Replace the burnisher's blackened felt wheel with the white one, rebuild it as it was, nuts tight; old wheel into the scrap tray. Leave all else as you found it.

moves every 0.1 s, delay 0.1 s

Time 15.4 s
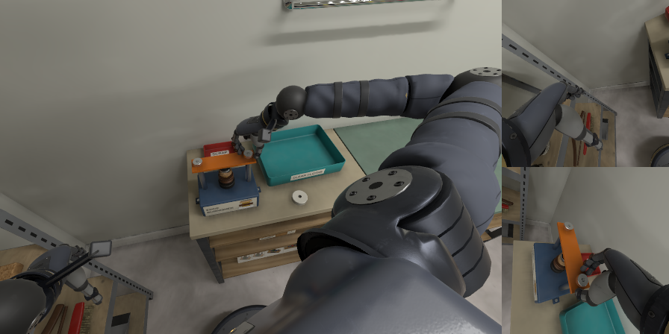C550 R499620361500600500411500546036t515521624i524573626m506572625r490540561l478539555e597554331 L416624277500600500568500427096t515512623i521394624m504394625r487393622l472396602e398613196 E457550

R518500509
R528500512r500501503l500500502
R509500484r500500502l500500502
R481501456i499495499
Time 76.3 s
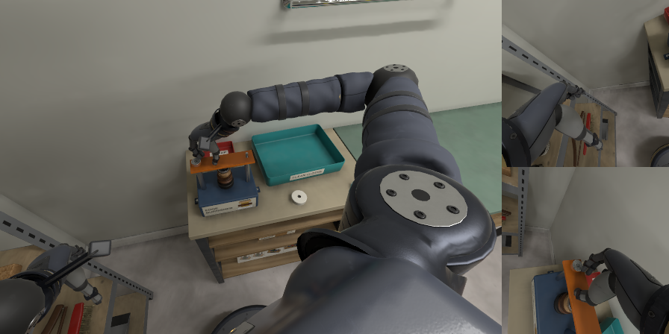C551 R466620351499600501413499549040t516522624i519582626m506572625r490540566l478539560e564562348 L416623276499600500568500427096t515512623i521394624m504394625r487393622l472396602e397613194 E457550

R458500497i503489499
R492497538i501498500
R527499551e526489494
R547501528e541489488
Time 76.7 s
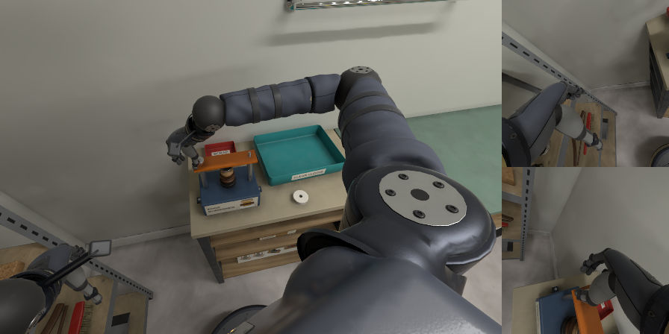C550 R456619354500600500411500546036t520521625i524571625m506572625r490540566l478539560e559564353 L417624277500600500568500427096t515512623i521394624m504394625r487393622l472396602e400613197 E457550

R543502497t483505500 L503500504
R507502457t494504499
R473499448t499501500 L497501498
R452499466i501498499
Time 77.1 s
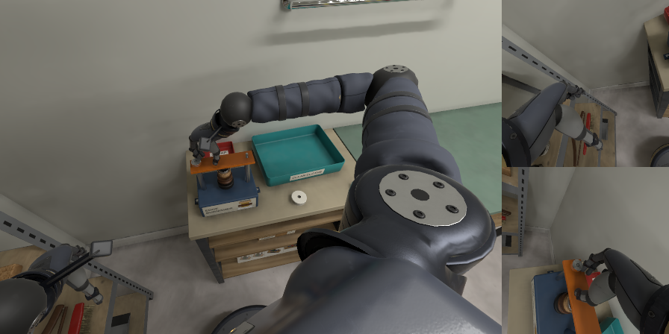C551 R468620353500600501412499548037t515521624i521574626m506572625r490540566l478539560e568562347 L416624276499600500568500427096t515512623i521394624m504394625r487393622l472396602e397613195 E457550

R458500497i501489499 L496500494
R492497539i500498500
R527499551e527490494
R547501528
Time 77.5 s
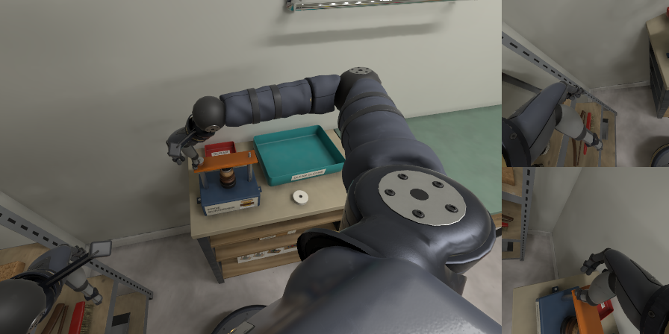C550 R456620354500600500411500546036t520521625i523571625m506572625r490540566l478539560e559564353 L417624277500600500568500427096t515512623i521394624m504394625r487393622l472396602e400613197 E457550

R544501498t484504500 L503499504
R508501458t493504499 L501500503
R473499449t498502500
R451499467 L496501496
